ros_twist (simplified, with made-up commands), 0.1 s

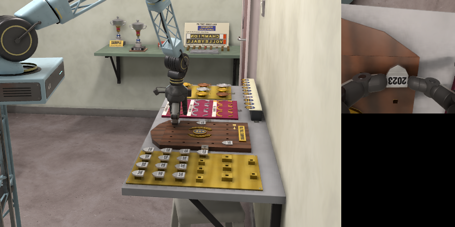R 615 441 22, 0 8 -100, 18 98 8, 31, tips 0 -29 158, 30 103 173, 0 25 160, -30 107 171. Base. Camera 469 -1407 651, 6 95 -30, 100 -7 0

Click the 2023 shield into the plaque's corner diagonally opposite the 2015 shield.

twist: {linear: {x: 0.000, y: 0.000, z: 0.000}, angular: {x: 0.00, y: 0.00, z: 0.00}}
gripper: {position: 0.036}
thumb: {thumb_x: 0.000, thumb_y: 0.000, thumb_z: 0.000}
index: {index_x: 0.000, index_y: 0.070, index_z: -0.050}
middle: {middle_x: 0.000, middle_y: 0.000, middle_z: 0.000}
ring: {ring_x: 0.000, ring_y: 0.048, ring_z: -0.046}
cmd_vel: {linear: {x: 0.000, y: 0.000}, angular: {z: 0.00}}
